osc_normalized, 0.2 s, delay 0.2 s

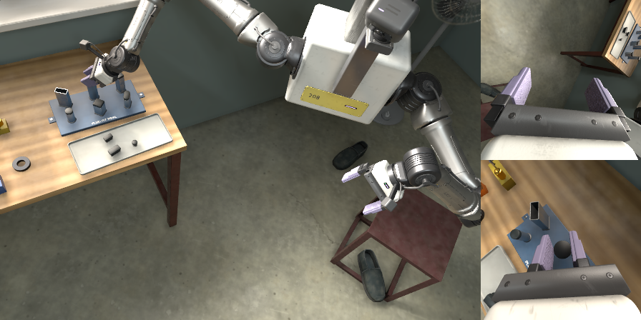R 149 -815 112, 15 -74 -66, -98 -20 0, 30. L 426 83 318, 17 -54 -83, -51 -77 39, 94. Camera 968 -264 1175, -53 2 -85, -22 96 16

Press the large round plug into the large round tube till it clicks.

[0.000, 0.000, 0.000, 0.000, 0.000, 0.000, 0.11, 0.000, 0.000, 0.000, 0.000, 0.000, 0.000, -1.00]
